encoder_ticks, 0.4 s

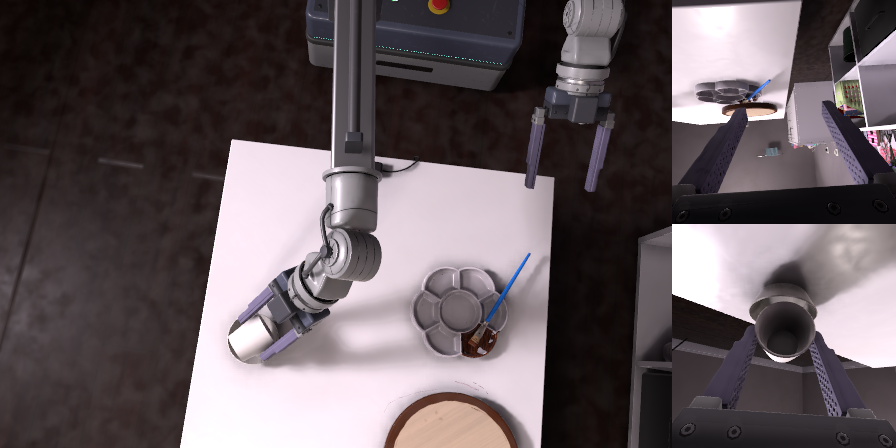R joints -8 198 221 -38 -66 65, 974 -180 57, 47 -50 -72, 75 66 3, 54. L joints 6 6 30 0 -34 0, 679 237 96, 82 9 -56, -10 99 0, 80. Torso joints 229. Camera 979 -62 972, -20 -3 -98, -15 99 0
1961,198,221,1619,1293,2791,54,2117,6,30,2048,1657,2045,80,229

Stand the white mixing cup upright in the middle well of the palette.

1923,168,191,1611,1425,3122,52,2117,6,30,2048,1657,2045,80,229
